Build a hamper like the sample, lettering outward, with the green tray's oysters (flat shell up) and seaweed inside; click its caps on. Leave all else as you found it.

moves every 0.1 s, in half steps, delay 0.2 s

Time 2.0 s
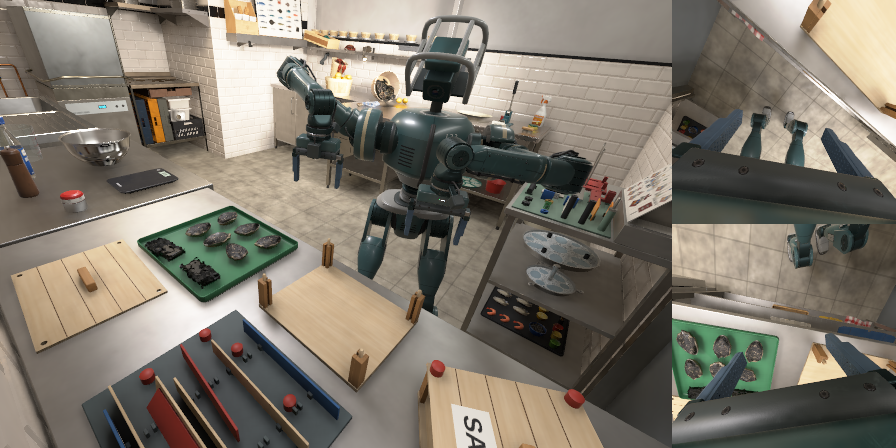C531 R490590453500600500596500473110e466527523 L565604412500600500404500526110e640559422

hold
B501499503
B503497511
B507493522
B510490533
B514487543
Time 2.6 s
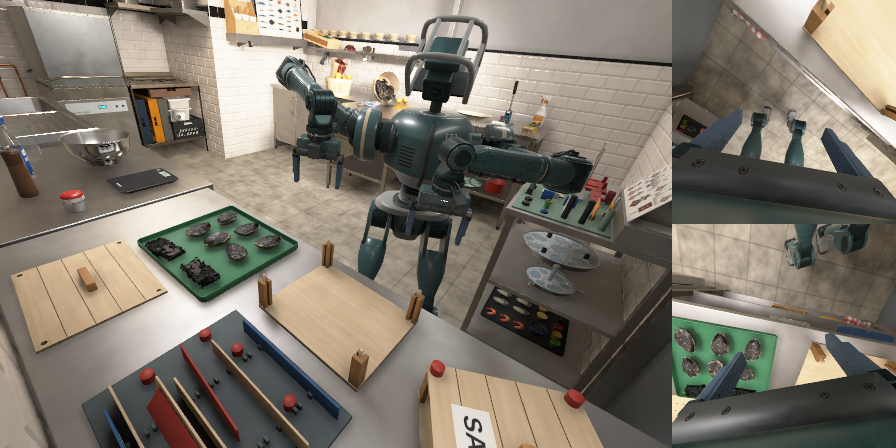C531 R491590449500600500597500476110e465527519 L567604411500600500403500523110e641559423

B517484553
B519481561
B521480568
B523479573
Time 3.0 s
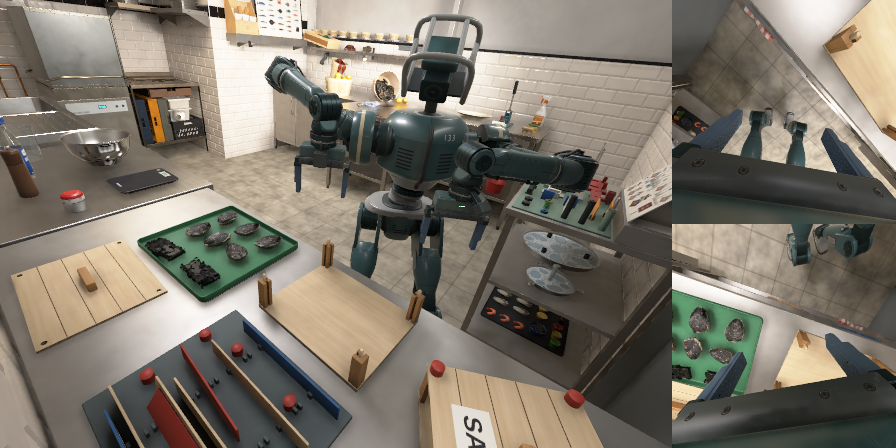C531 R496590430500600500600500491110e459527495 L577604404500600500400500509110e648559427

B525477578
B526476581
B526476582
B526477581
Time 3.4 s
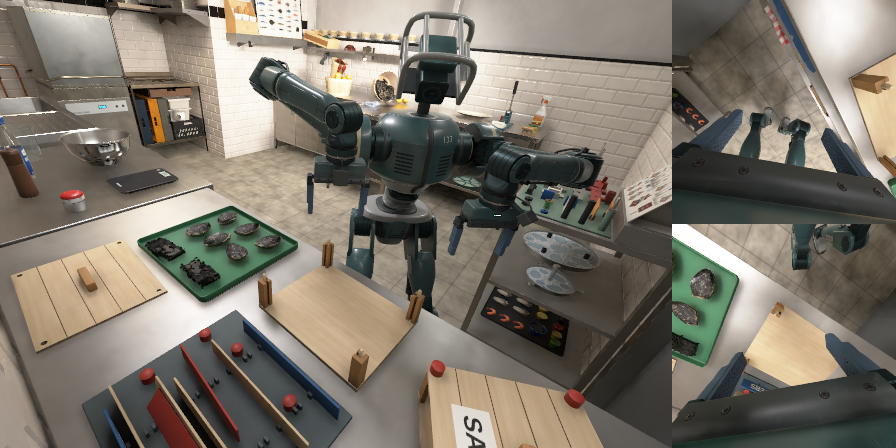C531 R508590404500600500599500513110e458527459 L593604396500600500401500486110e657559435

B525477579
B524478575
B522480570
B520482563
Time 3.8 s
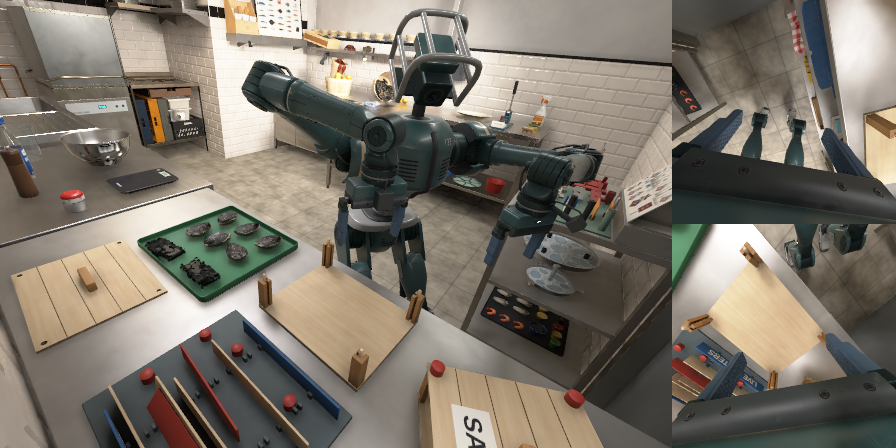C531 R526590381500600500593500536110e465527423 L611604393500600500407500463110e665559445

B518483555
B515486547
B511489537
B508492526
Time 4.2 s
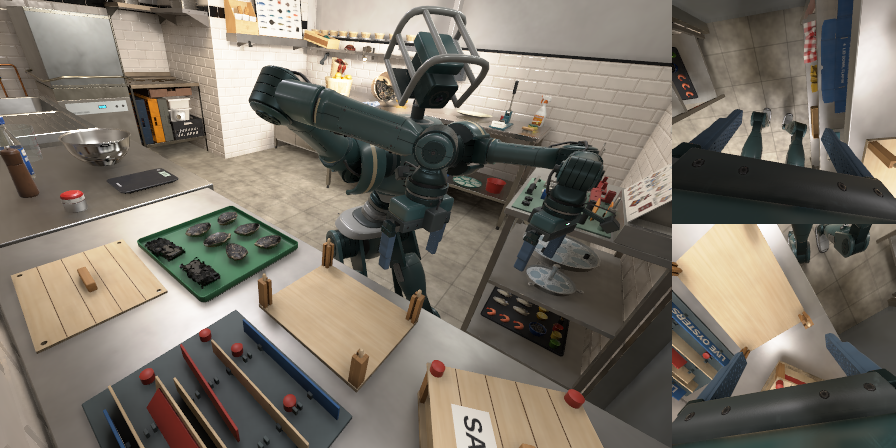C531 R543590366500600500586500551110e475527398 L624604393500600500414500448110e669559453

B505495515
hold
hold
hold
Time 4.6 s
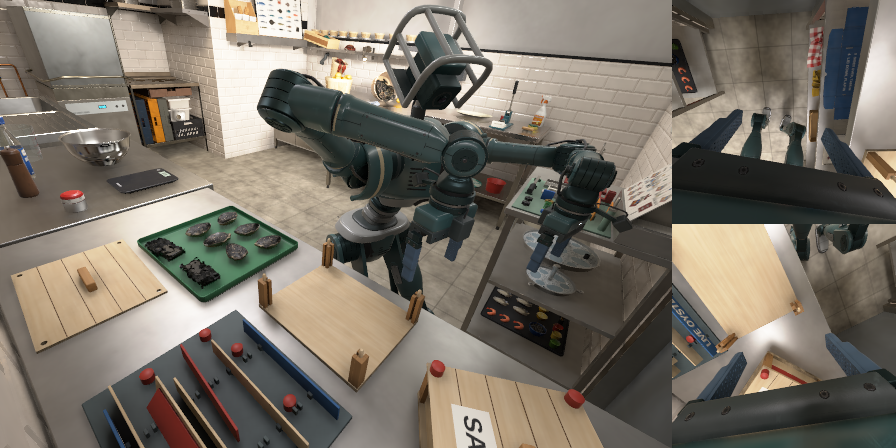C531 R549590362500600500583500556110e479527390 L628604393500600500417500444110e669559456

hold
hold
hold
hold
R498498498500504500500
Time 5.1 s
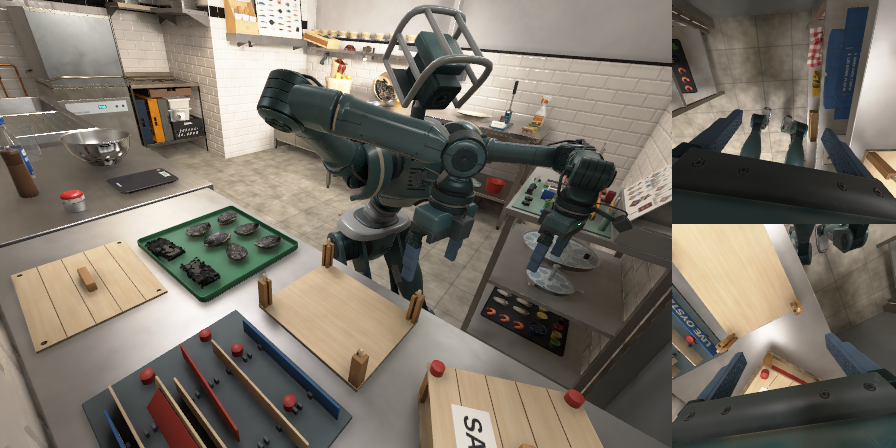C531 R548590363500600500583500555110e479527390 L628604393500600500417500444110e669559456

R495498495498508500500
R491496493498514500500
R488494488498520500500
R486492486496524499500
R482492483496530499500
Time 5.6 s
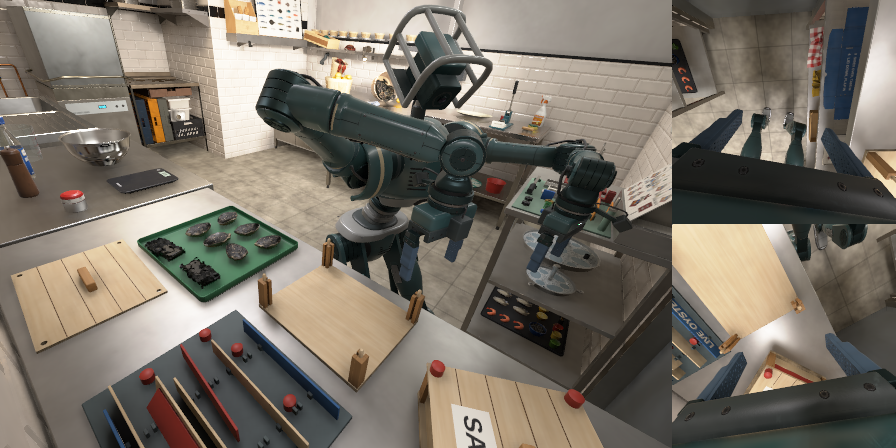C531 R547589362500600499587501549110e478527391 L628604393500600500417500444110e669559456

R479490481496534499500
R475490478494540499500
R471488477494544499500
R467486477494550497500
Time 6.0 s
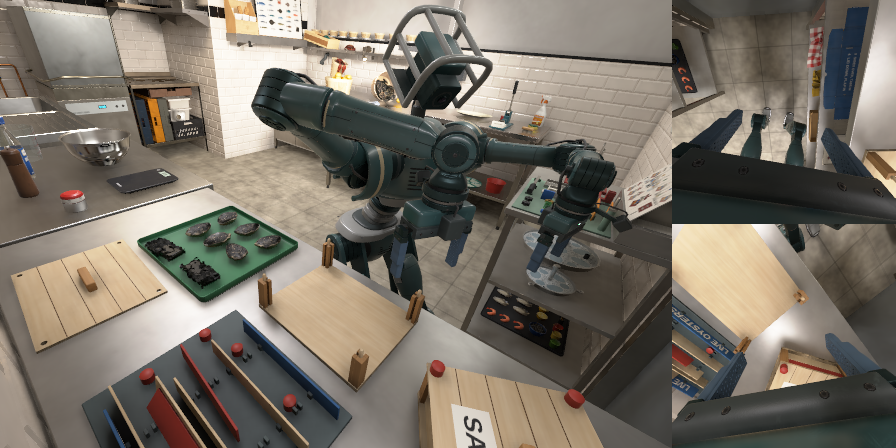C531 R543588358500600496596501528110e475527393 L628604393500600500417500444110e669559456

R463486474494554497500
R462486472494558497500
R458486471493562495500
R454486473493566493500
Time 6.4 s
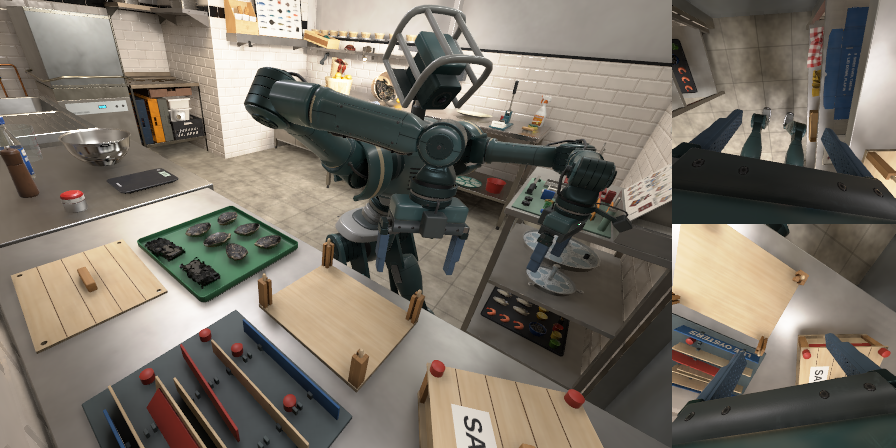C531 R536585353499600492600500490110e471527397 L628604393500600500417500444110e669559456

R451486474493568493500e473512518
R449486474493572493500e473514516
R445488475495576491500
R443488475496578489500
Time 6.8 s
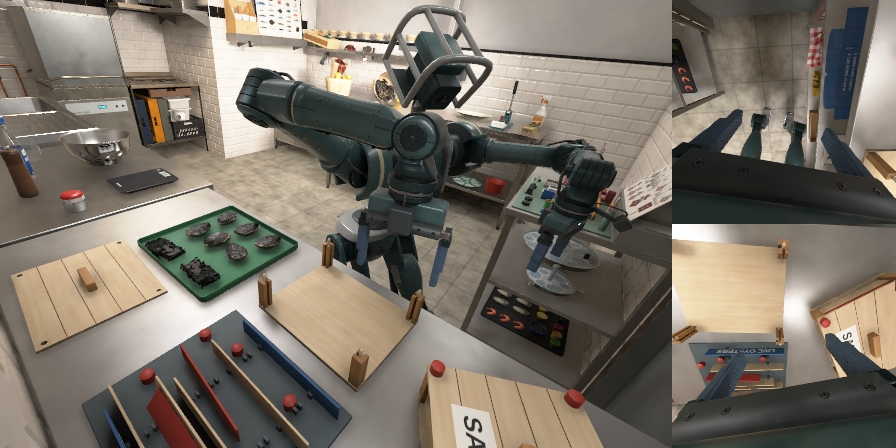C531 R526582347499599487583493445110e466529401 L628604393500600500417500444110e669559456

R441490477496582487500e475514520
R440494481496584487500e473518520
R438496482496586487500e473520520
R438498482496586487500e475520518
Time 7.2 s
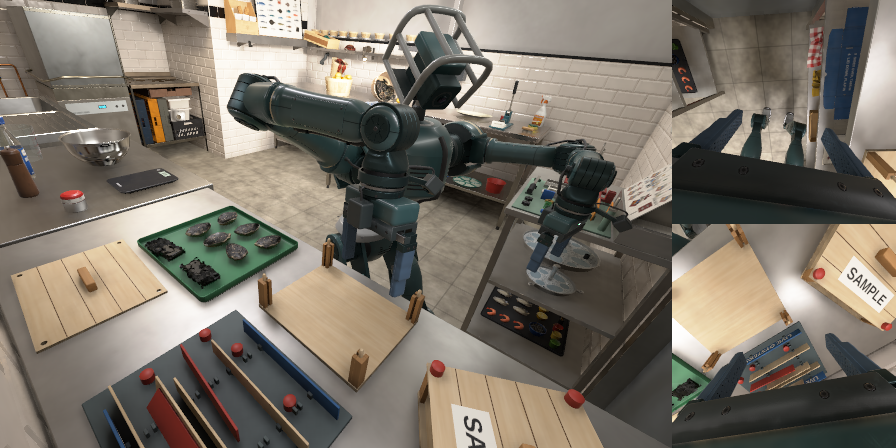C531 R513580343499599484538486408110e460532405 L628604393500600500417500444110e669559456

R438502484496588485500e475522516
R439506487498590484500e477522517
R441508489498590484500e478526515
R441510491500590484500e480528513
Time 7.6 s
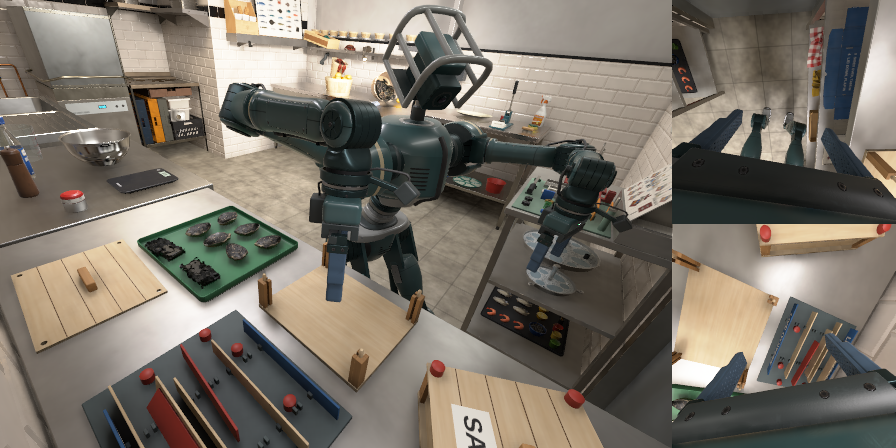C531 R500580340499598482474482405110e455537409 L628604393500600500417500444110e669559456

R445514492500590484500e480528511
R446516494502590484500e482528509
R450518494502590484500e482528509
R450522494502590484500e485530508
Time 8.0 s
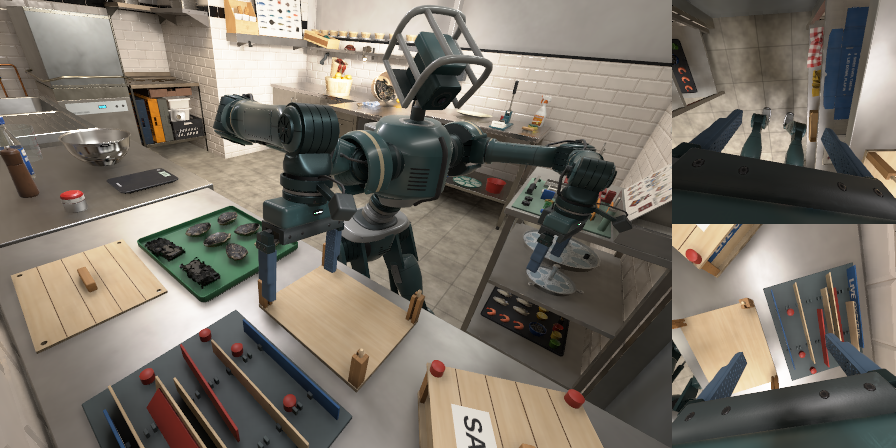C531 R488582338499598482419489442110e450543412 L628604393500600500417500444110e669559456

R454524495502588484500e487530506
R458526498504586484500e487532504
R464526498506584487500e490530500
R466526497506582489500e492530499
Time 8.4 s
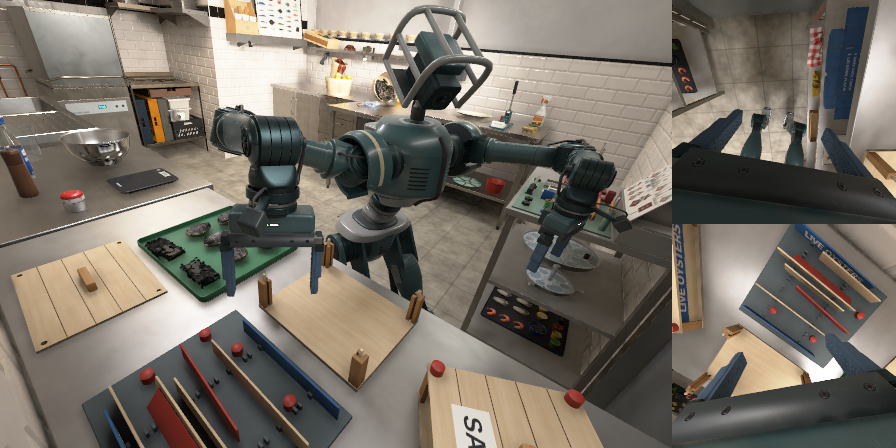C531 R477587337501599484400501503110e447549413 L628604393500600500417500444110e669559456

R470528497506580489500e492532501
R472528498506578489500e494528497
R476528498505576491500e497524493
R478526497507574493500e496526497
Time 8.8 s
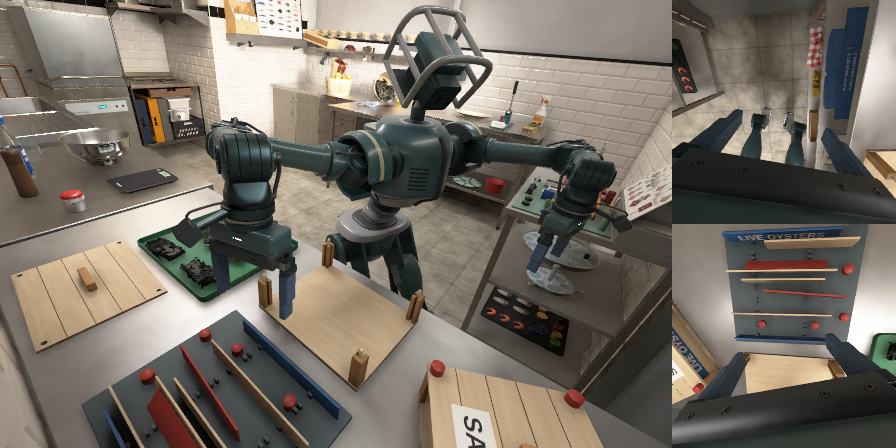C531 R471593337501599488419508559110e446556413 L628604393500600500417500444110e669559456

R482526497507572493500e499524492
R484526498505568493500e499524492
R486524498505564495500e499522494
R488520496505560495500e502516490
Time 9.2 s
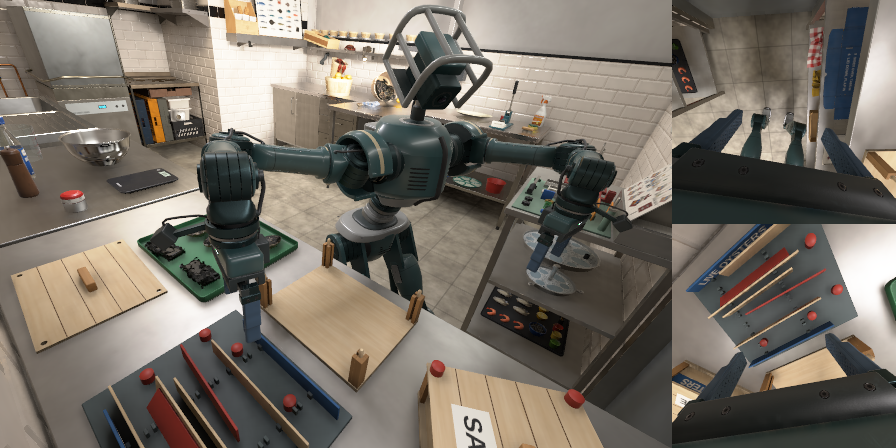C531 R466599337502600492461508592110e445561412 L628604393500600500417500444110e669560456

R490520497507558497500e501520492
R492520497507556497500e501520494
R494518497504552499500e503512490
R494516497504546499500e503510490
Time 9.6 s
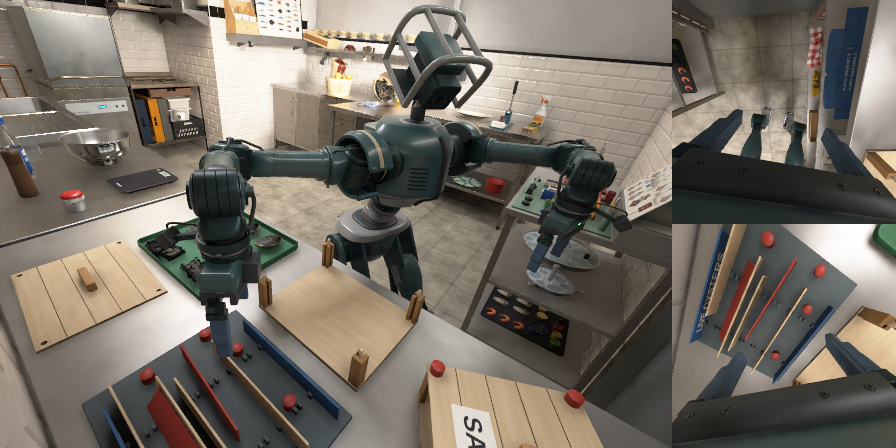C531 R464603336502600495505505600110e446565410 L628604393500600500417500444110e669559456

R494512497504542499500e503510490
R494510497502540500500e501510494
R496512497502536500500e501512494
R499510496502530500500
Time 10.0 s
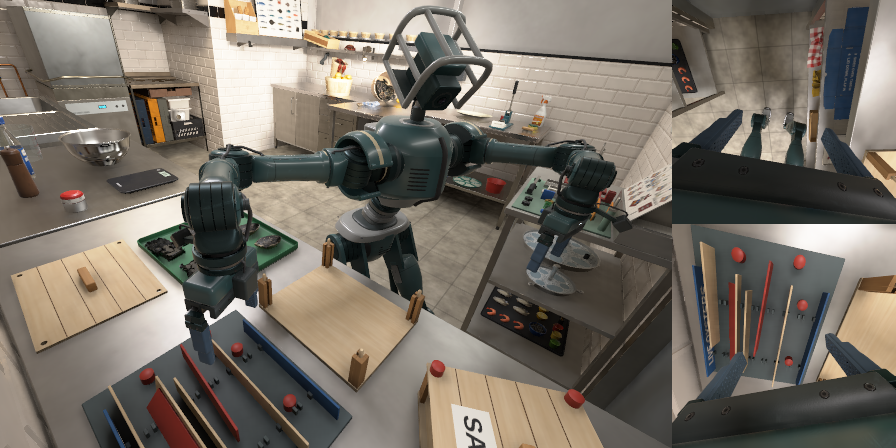C531 R462607335501600498538502593110e446567409 L628604393500600500417500444110e669559456

R498508498504526501500
R498506498502524500500
R498504498502520500500
R498504500502516500500e501508496
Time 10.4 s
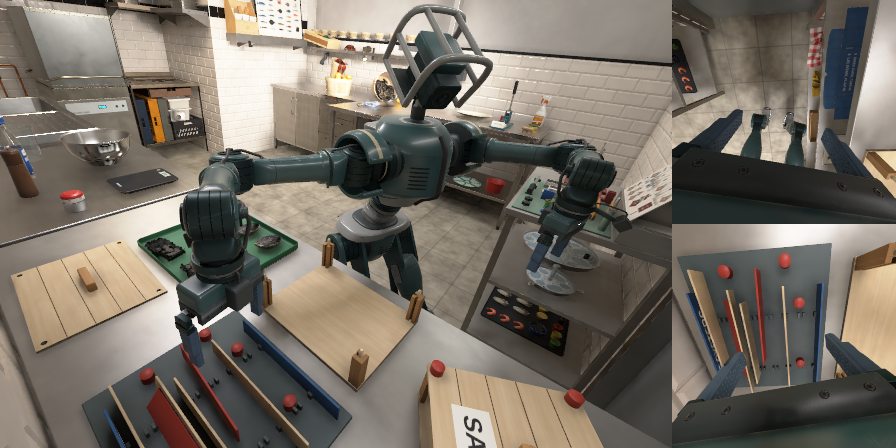C531 R462609335500600499557500582110e447568407 L628604393500600500417500444110e669559456

R500504500500510500500
R500502500500506500500
hold
hold
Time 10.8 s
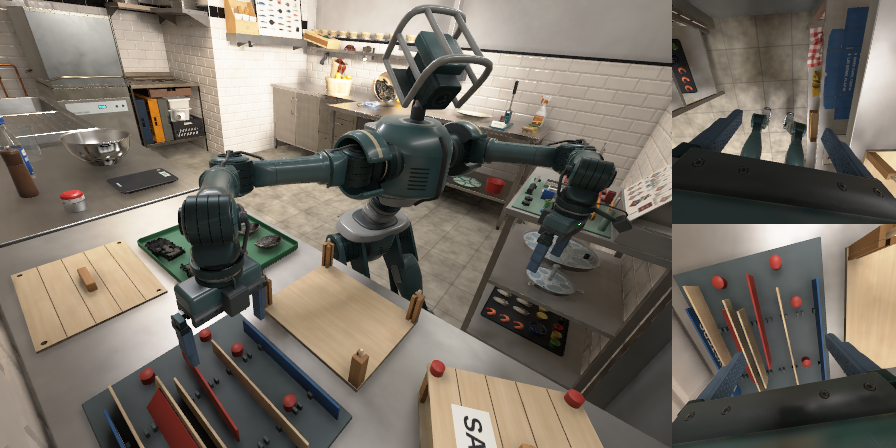C531 R462609335500600500565500576110e447569407 L628604393500600500417500444110e669559456

R493504491500500500488
R487510482500500500473
R483514477
R482514475500500500472
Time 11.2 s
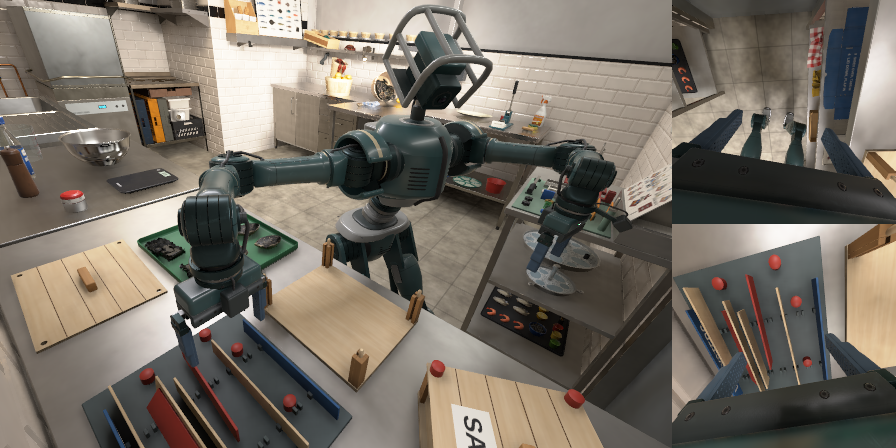C531 R461610334500600500566500575101e448569406 L628604393500600500417500444110e669559456

R480512475
R482512475500500500475
R482512475
R482514475500500502479
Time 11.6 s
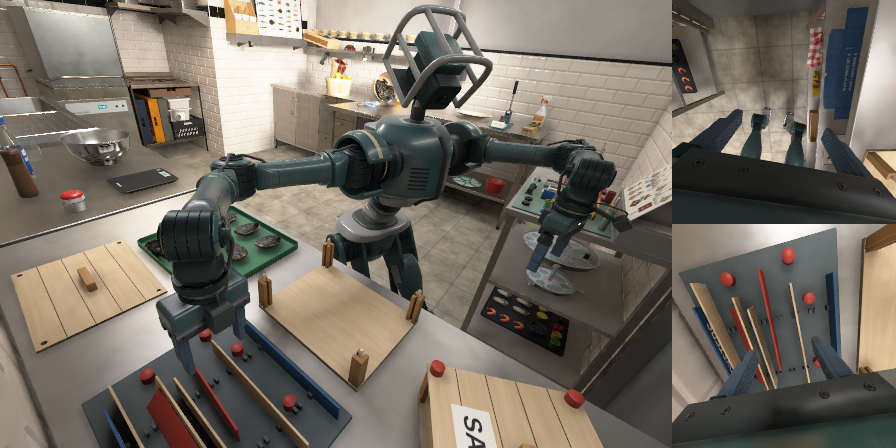C531 R457613329500600500566500575065e450569402 L628604393500600500417500444110e669559456

R480514475
R480514475498500500480
R480514475
R481516477500500500491
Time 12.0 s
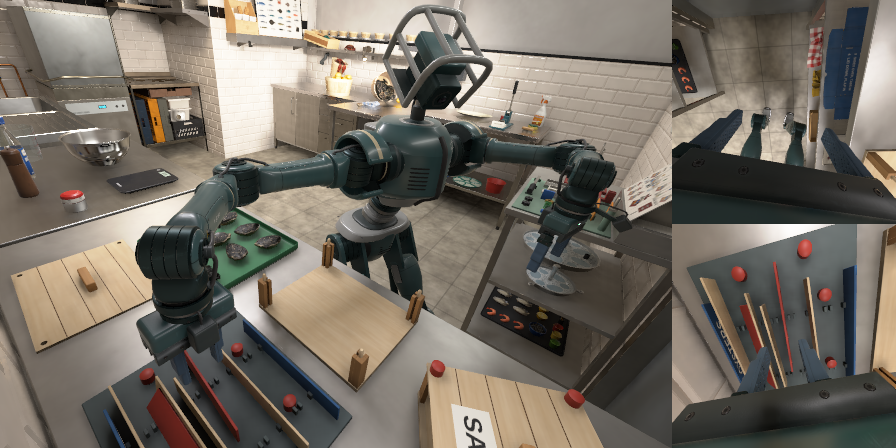C531 R453616323500600501566500575036e453570397 L628604393500600500417500444110e669559456

R488522484
R493526491
R496520497
hold
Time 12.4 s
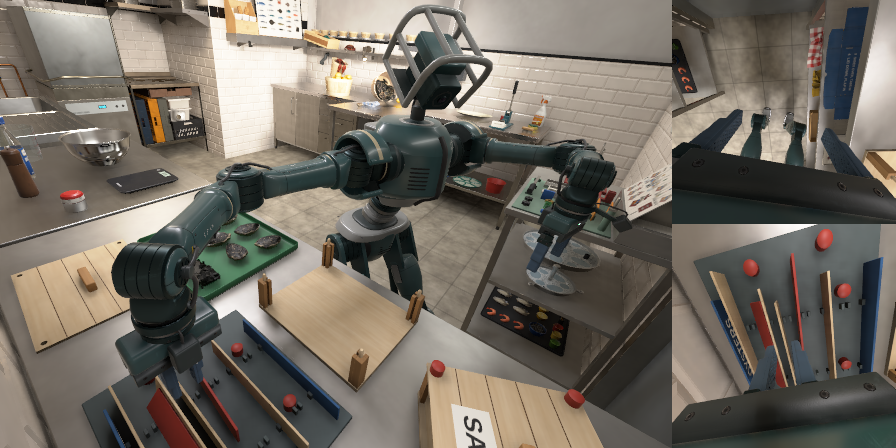C531 R449620319500600500566500575022e455571394 L628604393500600500417500444110e669559456

R500500500
hold
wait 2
R502512502500500500489
R501526506
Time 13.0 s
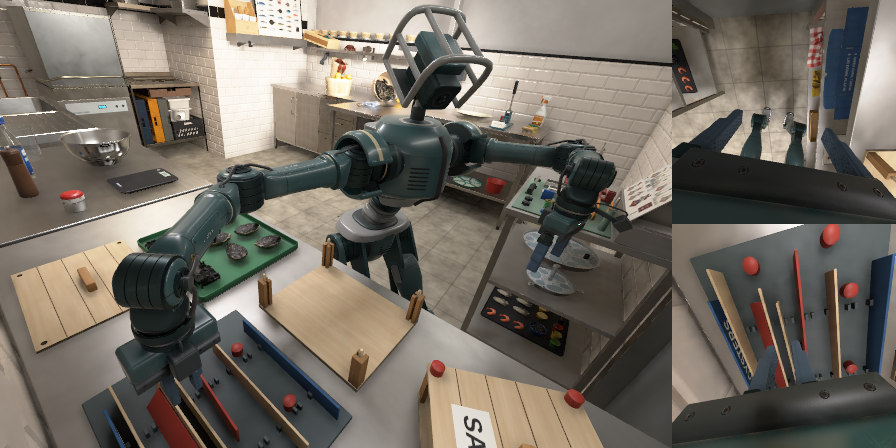C531 R449621319500600500566500575022e455571394 L628604393500600500417500444110e669559456

R501532506
R501528506
R501516504
R500506502
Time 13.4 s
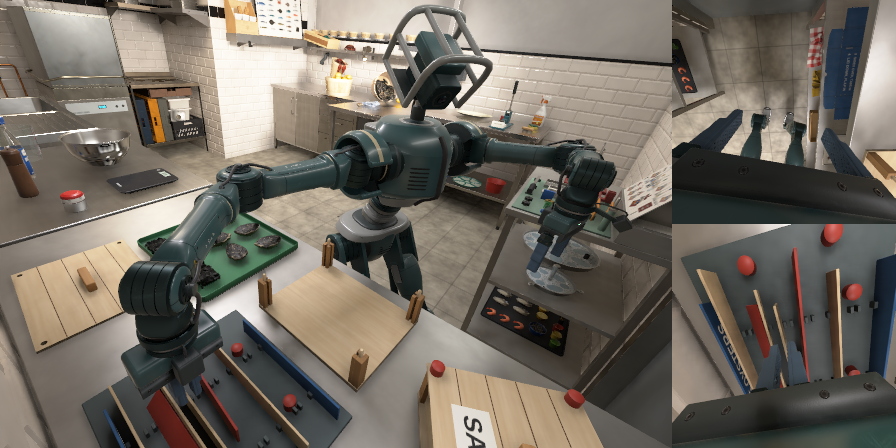C531 R449626320500600500566500575011e454571395 L628604393500600500417500444110e669559456

hold
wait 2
R500502500
R498504500
R498510500
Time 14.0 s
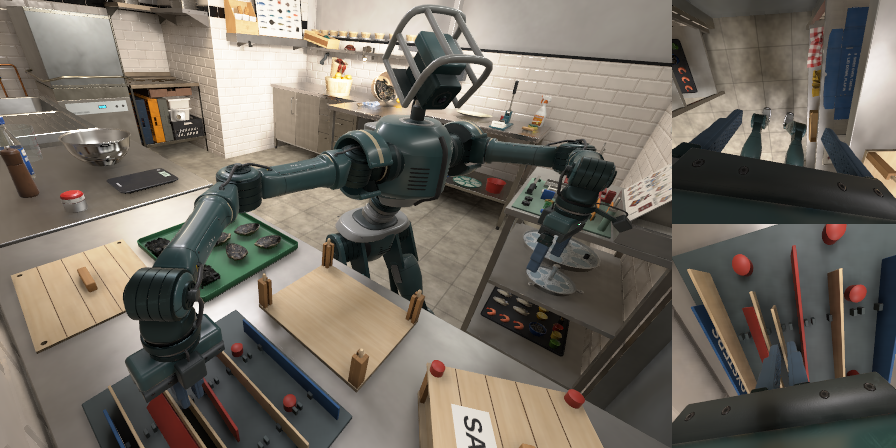C531 R449628321500600500566500575011e454571395 L628604393500600500417500444110e669559456

R498516500
R500512500
hold
hold
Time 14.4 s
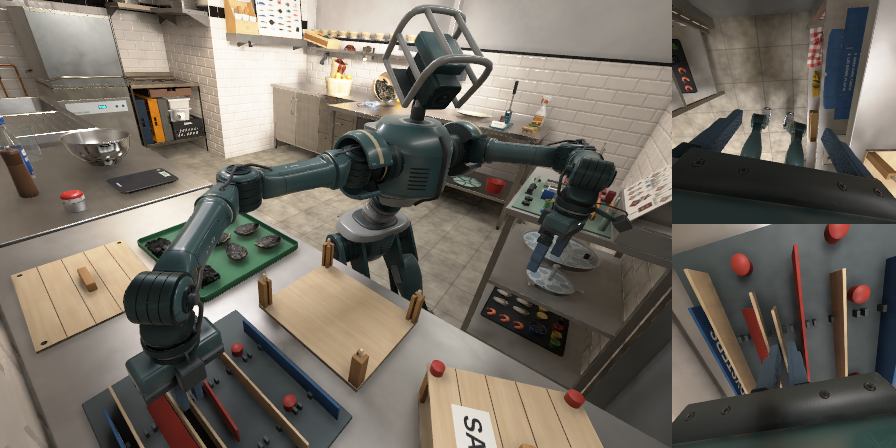C531 R449630321500600500566500575011e454571395 L628604393500600500417500444110e669559456

hold
R500506500
R500510500
R500514500
R500512500
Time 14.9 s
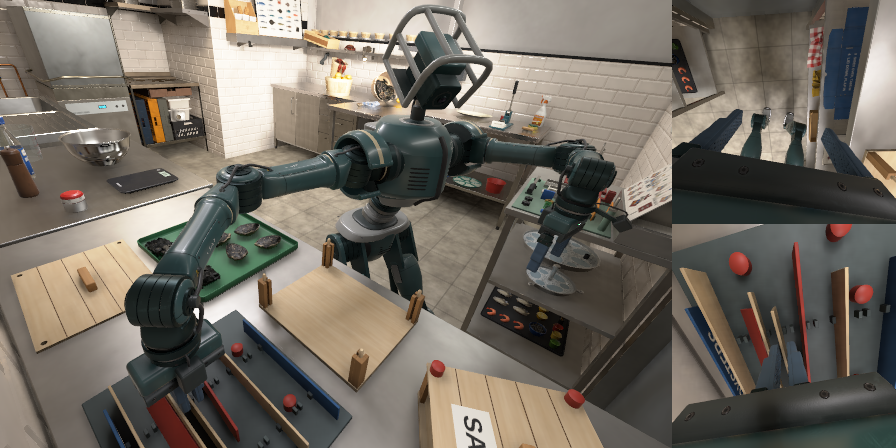C531 R449631321500600500566500575011e454571395 L628604393500600500417500444110e669559456

R500508500
hold
hold
R500500500500500500489
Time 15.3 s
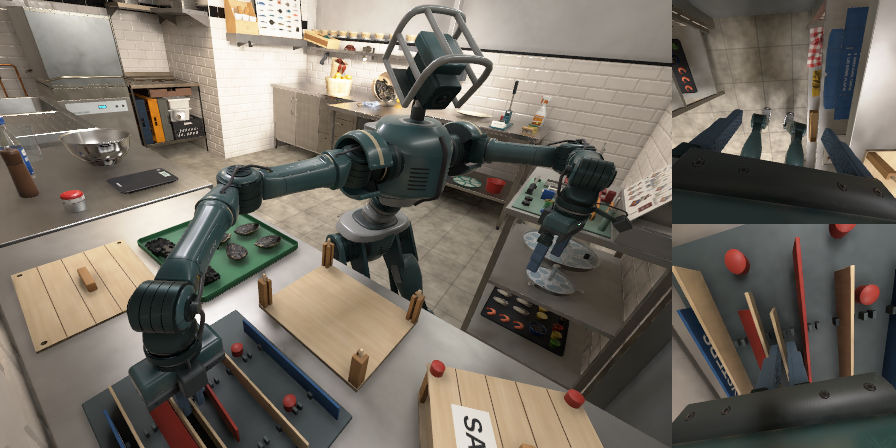C531 R449633320500600500566500575011e454571395 L628604393500600500417500444110e669559456

hold
hold
hold
hold
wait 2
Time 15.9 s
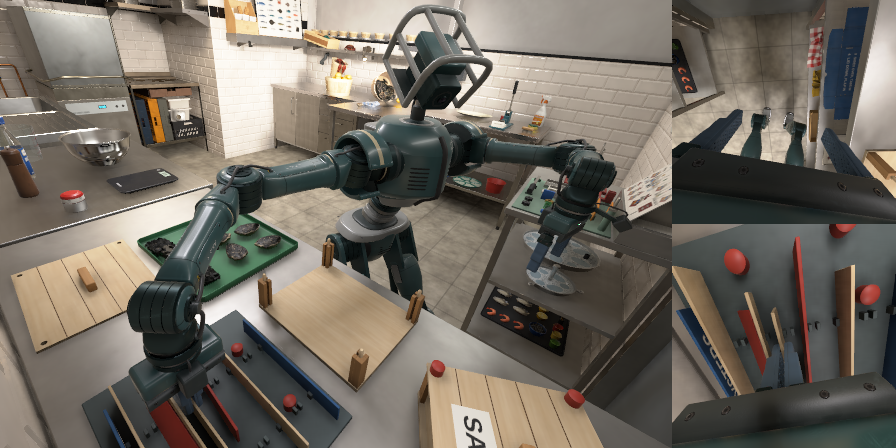C531 R449633320500600500566500575003e454571395 L628604393500600500417500444110e669559456

hold
R500482500
R500462500
R500442500
R500430500500498500500
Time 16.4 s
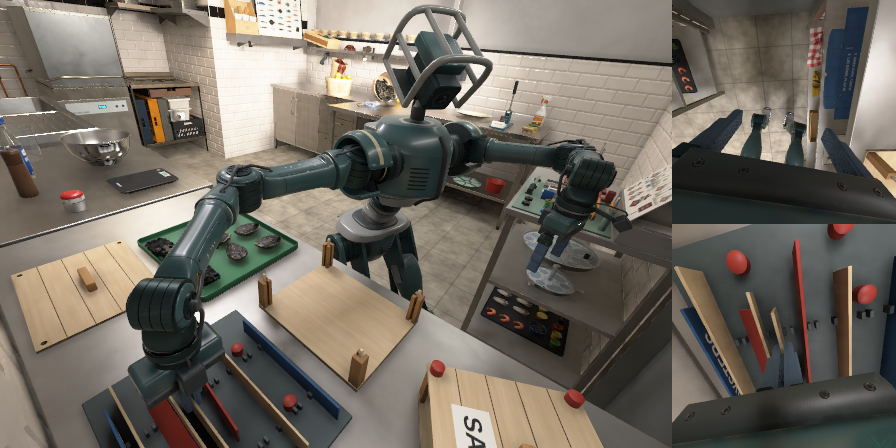C531 R449629320500600500566500575003e454571395 L628604393500600500417500444110e669559456

R506424503500496500500
R513426506500490500500
R526434512500482502500
R538446518500474502500
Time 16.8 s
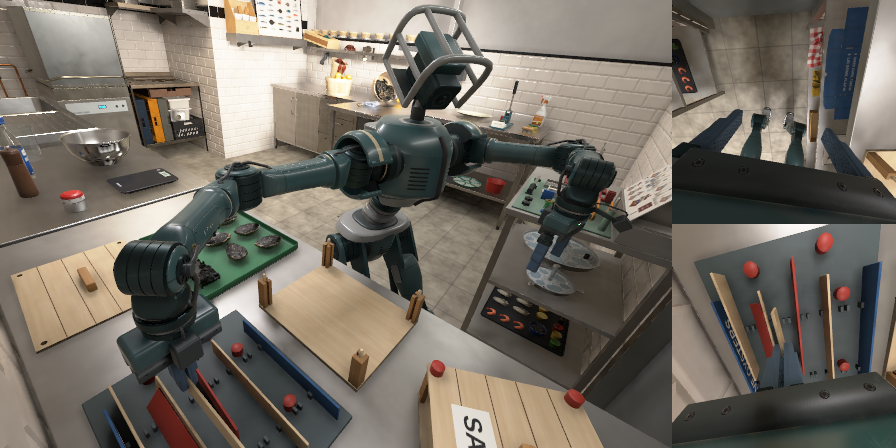C531 R450614321500600500563500577003e454570395 L628604393500600500417500444110e669559456

R547462521500468500500
R555478525500464498500
R559490525502462500500
R559496523502462500500
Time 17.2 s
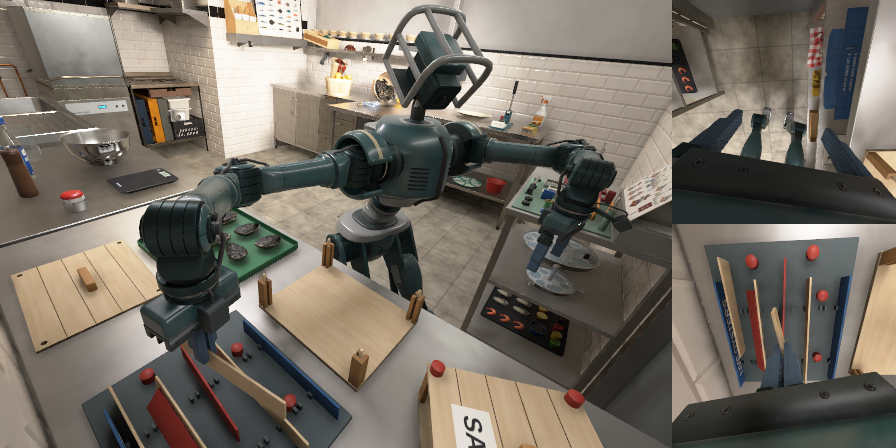C531 R460606325500600499545501590003e452569398 L628604393500600500417500444110e669559456

R559500521500464500500
R561502524500464498500
R561502524500462498500
R563500524500462500500
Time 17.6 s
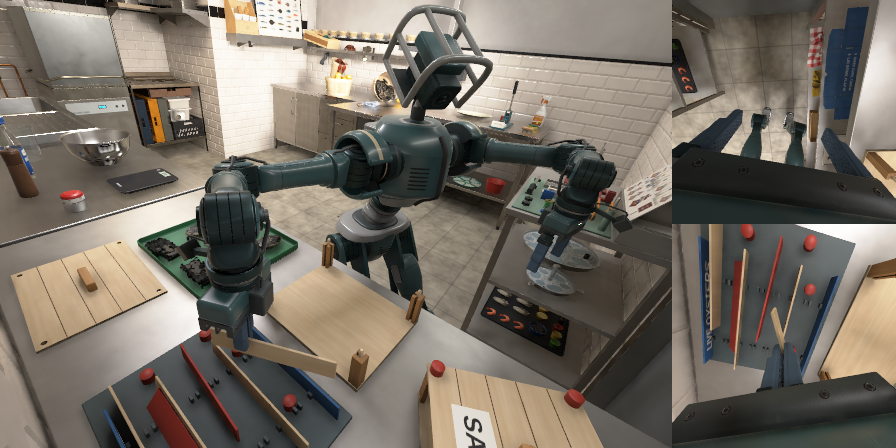C531 R473605330500600500519500598003e451569399 L628604393500600500417500444110e669559456

R563500524500462500500
R565500524502462500500
R565500522502464500500
R565500522500464500500
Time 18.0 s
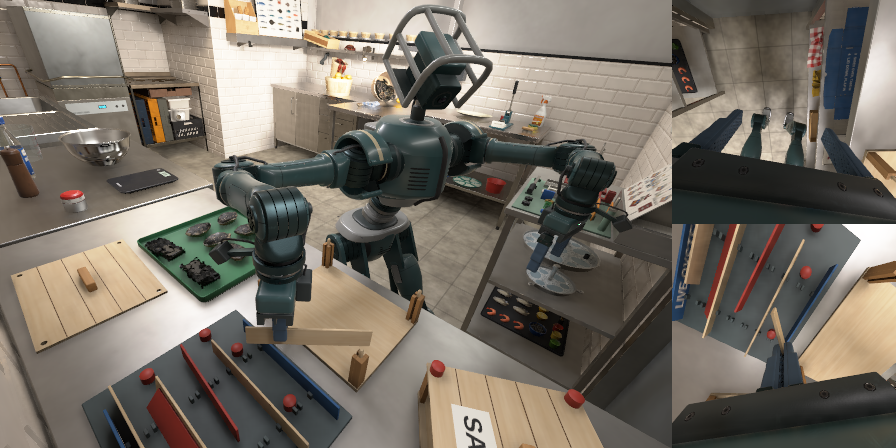C531 R486605334500600500491500600003e452569398 L628604393500600500417500444110e669559456

R567500522500462498500
R569500523500462498500
R569500523500462500500
R569500525500464500500
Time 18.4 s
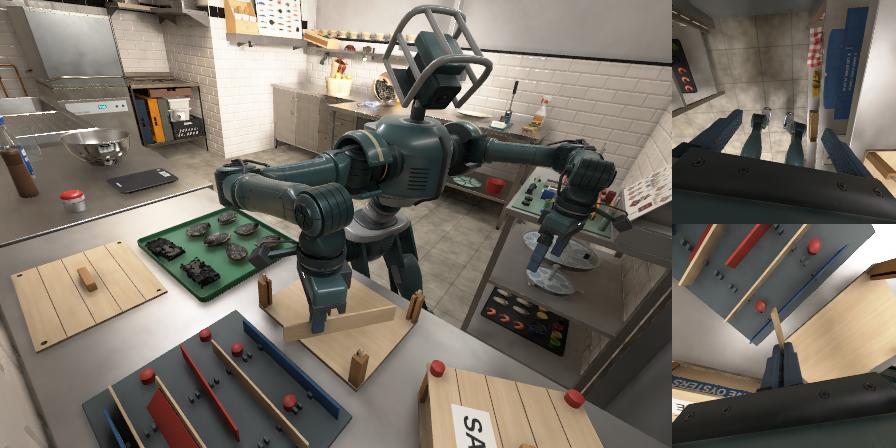C531 R501605339500600500464500593003e455570395 L628604393500600500417500444110e669559456

R571500525500464500500
R571500525500462500500e527498472 Le498500500
R573502525500462500500
R569502525500466498500
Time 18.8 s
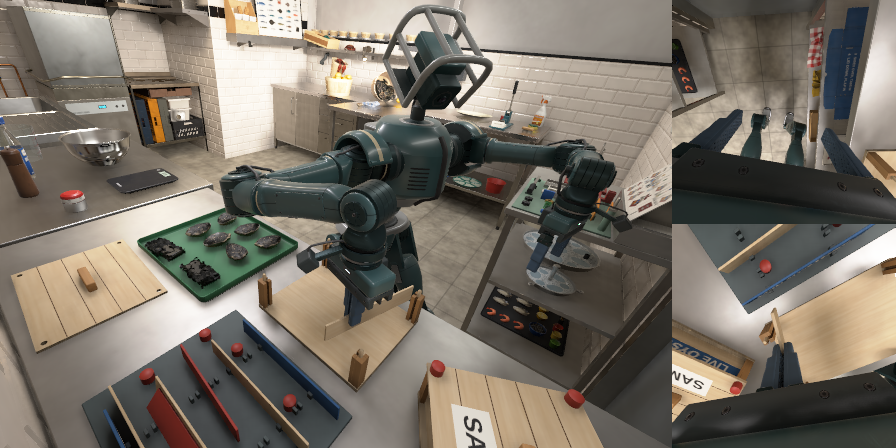C531 R516605344499600500440500580003e459571389 L628604393500600500417500444110e669559456

R548514519502476500500
R525522510500486500500
R508518503
R502508500
